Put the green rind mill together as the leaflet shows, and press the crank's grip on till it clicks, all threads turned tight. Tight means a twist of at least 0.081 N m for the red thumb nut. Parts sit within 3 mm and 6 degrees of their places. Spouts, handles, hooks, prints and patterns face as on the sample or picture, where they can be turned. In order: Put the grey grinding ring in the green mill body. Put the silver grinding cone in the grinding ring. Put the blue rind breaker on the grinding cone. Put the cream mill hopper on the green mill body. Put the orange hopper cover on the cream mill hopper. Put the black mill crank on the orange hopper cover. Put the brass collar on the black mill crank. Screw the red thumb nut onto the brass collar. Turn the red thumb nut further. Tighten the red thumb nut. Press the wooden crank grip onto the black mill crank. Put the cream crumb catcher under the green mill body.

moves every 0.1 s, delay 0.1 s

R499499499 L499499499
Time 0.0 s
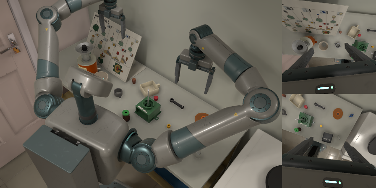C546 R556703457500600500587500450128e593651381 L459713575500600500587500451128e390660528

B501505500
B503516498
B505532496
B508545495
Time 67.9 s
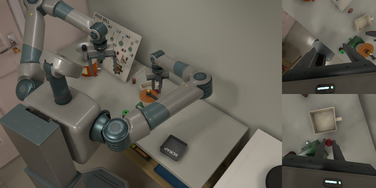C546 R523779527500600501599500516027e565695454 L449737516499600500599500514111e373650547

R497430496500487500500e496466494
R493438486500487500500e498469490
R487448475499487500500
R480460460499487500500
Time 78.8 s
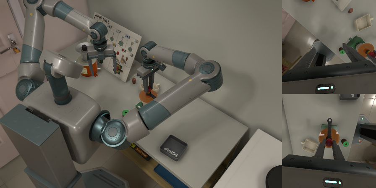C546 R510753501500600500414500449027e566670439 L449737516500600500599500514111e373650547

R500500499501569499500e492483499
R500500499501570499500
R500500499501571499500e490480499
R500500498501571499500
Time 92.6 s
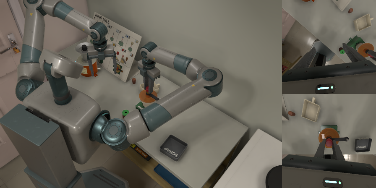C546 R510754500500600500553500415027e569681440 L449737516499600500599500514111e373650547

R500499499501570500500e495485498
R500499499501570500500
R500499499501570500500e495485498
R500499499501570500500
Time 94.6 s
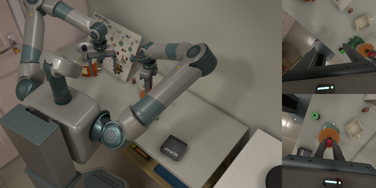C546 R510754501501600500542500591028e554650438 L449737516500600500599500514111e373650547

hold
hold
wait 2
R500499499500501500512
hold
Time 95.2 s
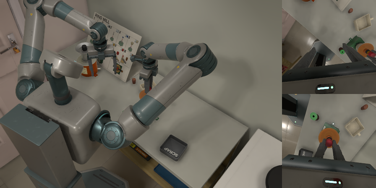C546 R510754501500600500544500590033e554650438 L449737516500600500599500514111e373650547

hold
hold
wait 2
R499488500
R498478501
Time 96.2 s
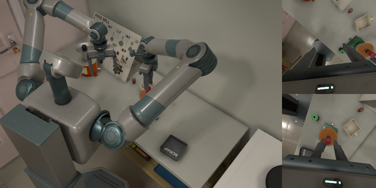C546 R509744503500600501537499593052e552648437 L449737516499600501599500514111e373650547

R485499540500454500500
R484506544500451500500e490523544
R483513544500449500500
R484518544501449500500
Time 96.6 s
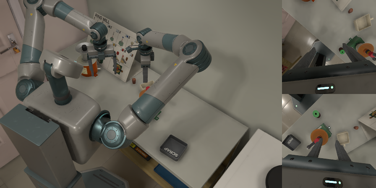C546 R505743516500600500490500600052e550653448 L449737516499600501599500514111e373650547

R484523542501448500500
R485526541501449500500
R485527541501449500500
R485528541501449500500
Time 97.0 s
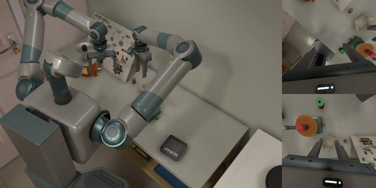C546 R498752534500600500427500568052e545668467 L449737516500600501599500514111e373650547

R485528541501448500500e480536536
R485529540501448500500
R485528540501448500500
R486529539501449500500
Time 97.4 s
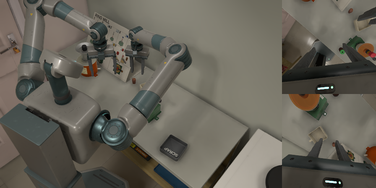C546 R493763549500600499401500511052e537681480 L449737516500600501599500514111e373650547

R487529536501451500500
R489530530501455500500
R492532522501468500500
R495534515501482500500
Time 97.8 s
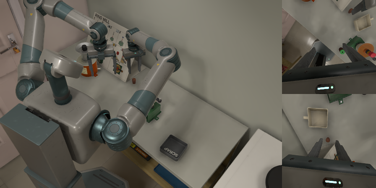C546 R489774561500600499411499454052e529693489 L449737516500600500599500514111e373650547

R497532509
R499528504501498500500
R500517500
R500508499
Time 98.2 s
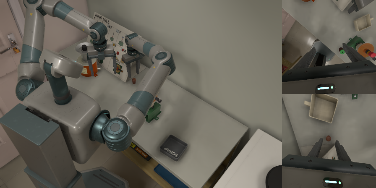C546 R488785565500600499416500445052e527701491 L449737516500600500599500514111e373650547

R500501498501500500500
hold
hold
R501506499
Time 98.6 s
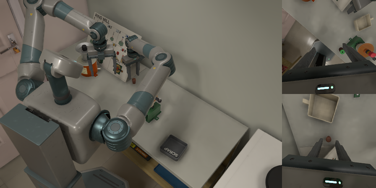C546 R487786565500600500417500445052e527701491 L449737516500600500599500514111e373650547

R501514500
R501522500
R501524500
R501521499
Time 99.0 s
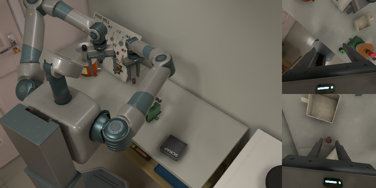C546 R488791565500600500416500445052e527703491 L449737516500600500599500514111e373650547

R500514498
R500507498
hold
hold
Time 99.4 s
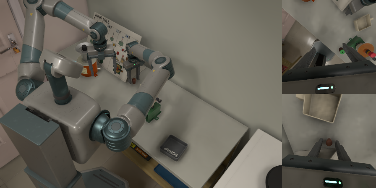C546 R488797565500600500416500445052e526707492 L449737516500600500599500514111e373650547

R500499499500500500460
R500499499500500500460
R500498499500500500460
R500498499500500500475
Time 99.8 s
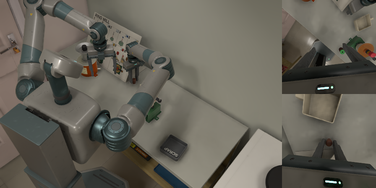C546 R488797565500600500416500445025e526708492 L449737516500600500599500514111e373650547

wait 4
R501499498
hold
hold
hold
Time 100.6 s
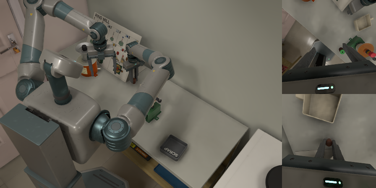C546 R488797565500600500416500445025e526707492 L449737516500600500599500514111e373650547

R500488498
R501475497e500482499
R503456492e507470493
R507445484
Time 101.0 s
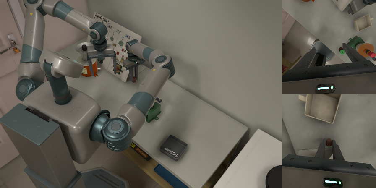C546 R488792565500600500417500445025e527705491 L449737516500600500599500514111e373650547

R513442470
R520445457500500501500
R524449449
R526452445500500501500
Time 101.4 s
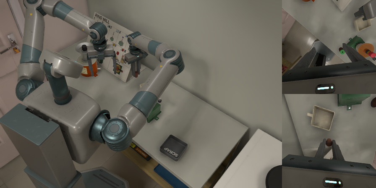C546 R493772554500600501417501445025e536691484 L449737516500600500599500514111e373650547

R526453444500500501500
R526453444
R526453444499500501500
R526454444499500501500
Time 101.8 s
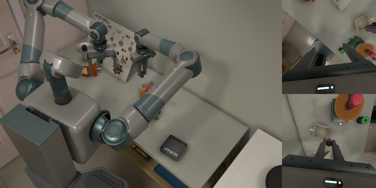C546 R502755535499600503417501445025e551679466 L449737516500600500599500514111e373650547

R527457443499500501500e530479445
R528462440500500501500e529483441
R529471437e529490438
R530481434500500501500e529499435
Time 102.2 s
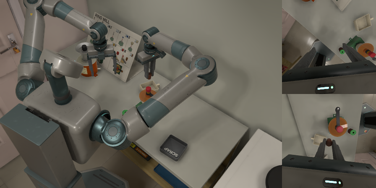C546 R512741514498600504417500445025e562671446 L449737516500600500599500514111e373650547

R529492436e527507437
R527502441499500501500e524513441
R521514455499500501500
R514522469
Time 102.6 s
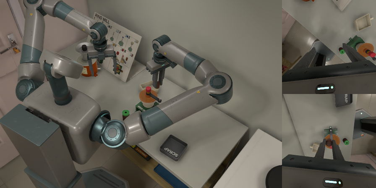C546 R522738492497600504417500445025e572672422 L449737516500600500599500514111e373650547

R507526484
R502524493
R499516498
hold
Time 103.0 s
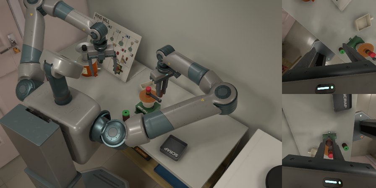C546 R525747487496600503417499445025e576678415 L449737516499600500599500514111e373650547

hold
R499499499
hold
hold
hold
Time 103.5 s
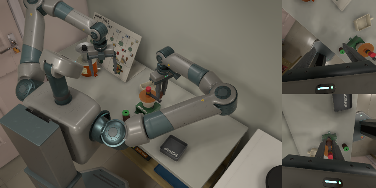C546 R525748486496600503417499445025e577679415 L449737516499600501599500514111e373650547

hold
R498499500
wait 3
R499504500
R500508500
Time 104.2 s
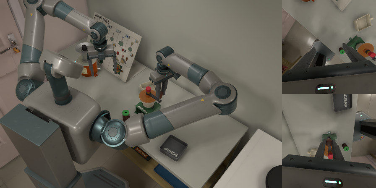C546 R525748487496600503417499445025e576679415 L449737516499600500599500514111e373650547

R500511500
R499511500
R498511500
R498512500e500503504
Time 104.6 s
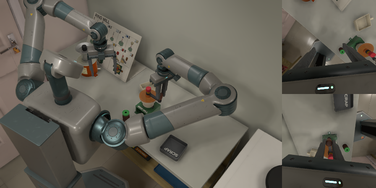C546 R525753487496600503417499445025e577681416 L449737516499600500599500514111e373650547

R499512500
R499512499
R499514499
R499518499
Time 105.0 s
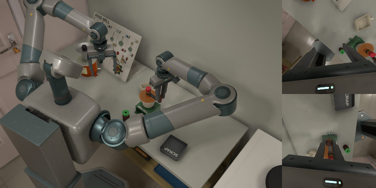C546 R525755487496600504417499445025e577682416 L449737516500600501599500514111e373650547

R499521499
R499525500
hold
R499524500
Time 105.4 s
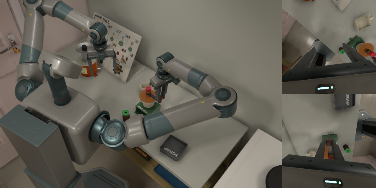C546 R525756487495600505417499445025e578683415 L449737516500600501599500514111e373650547

R500500501500500500500
hold
hold
R500503501 L499498499
